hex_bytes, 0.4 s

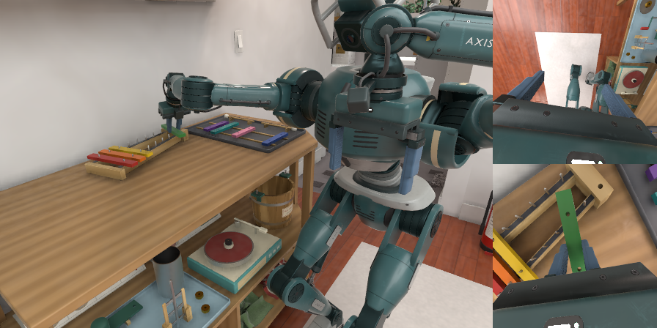R -300 375 1215, -23 91 34, 82 -1 57, 27. L 183 226 460, 0 100 0, -65 0 76, 110. Base. Camera 476, -2 41 91, 100 4 0

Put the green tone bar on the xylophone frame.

8BA43F84699281249EFFE800800800800800800000800800800
